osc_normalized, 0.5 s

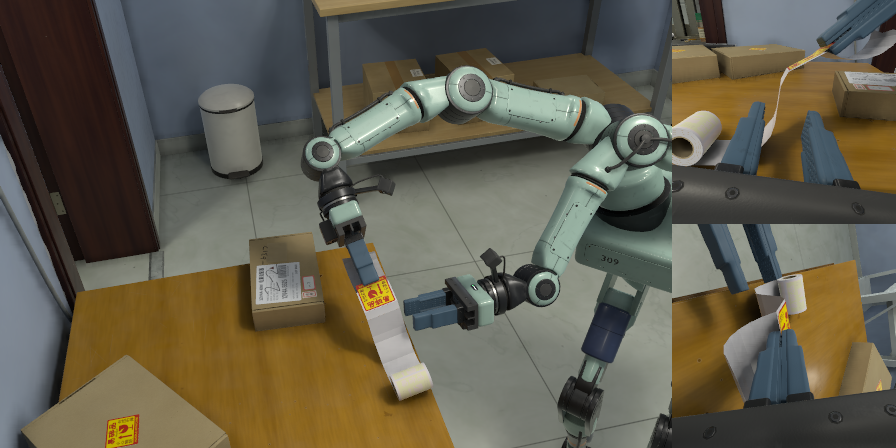R 466 -415 128, 41 67 -62, 51 39 76, 0. L 449 -335 67, 76 -65 0, -64 -75 -17, 35. Camera 1183 48 875, -65 -47 -60, -55 83 -6

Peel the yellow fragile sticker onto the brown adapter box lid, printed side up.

[0.000, 0.000, 0.000, 0.000, 0.000, 0.000, 1.00, 0.165, -0.094, 0.022, -0.030, 0.027, 0.000, 0.44]
